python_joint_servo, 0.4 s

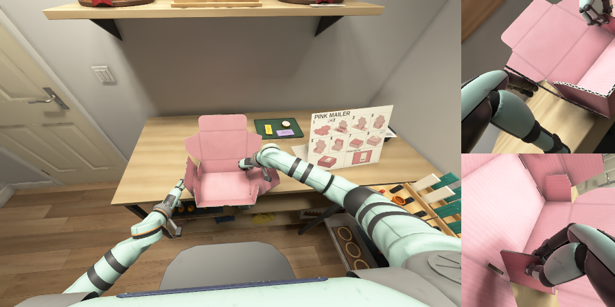R joints 36 35 -50 89 65 -58 -19, 483 -105 67, 31 -16 -94, 26 96 -8, 0, tips 13 34 103, 18 43 105, 5 44 104. L joints -10 37 -34 119 -17 -34 62, 365 171 82, 51 -15 -85, -81 26 -53, 81, tips 13 10 104, 17 -88 104, 4 -89 105. Torso joints 399. Base. Head -4 49. Camera 72 -3 677, 64 -4 -77, -6 -100 0
right.servo_j([0.629, 0.605, -0.869, 1.557, 1.136, -1.021, -0.324])
right.gripper.move(0.000)
right.move_thumb(0.013, 0.034, 0.103)
right.move_index(0.018, 0.043, 0.105)
right.move_middle(0.005, 0.044, 0.104)
left.servo_j([-0.183, 0.645, -0.600, 2.079, -0.301, -0.597, 1.077])
left.gripper.move(0.081)
left.move_thumb(0.013, 0.010, 0.104)
left.move_index(0.017, -0.088, 0.104)
left.move_middle(0.004, -0.089, 0.105)
torso.move(0.399)
base.move(0.000, 0.000, 0.000)
head.move(-0.062, 0.862)

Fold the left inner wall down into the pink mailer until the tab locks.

right.servo_j([0.453, 0.598, -0.844, 1.687, 0.801, -0.888, -0.245])
right.move_thumb(0.017, 0.058, 0.091)
right.move_index(0.016, 0.025, 0.095)
right.move_middle(0.004, 0.035, 0.100)
left.servo_j([-0.324, 0.433, -0.541, 2.027, -0.638, -0.480, 1.122])
left.move_index(0.018, -0.088, 0.105)
head.move(-0.060, 0.862)
